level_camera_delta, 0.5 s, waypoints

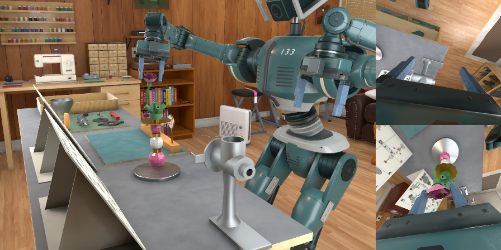R -127 145 1222, -6 89 -44, 97 16 18, 55. L 319 178 880, -17 98 -10, 51 0 -86, 110. Base. Camera 467, 0 25 97, 100 0 0

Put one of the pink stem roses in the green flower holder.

R549487357556489500490 L500500500500500500500 B500500500
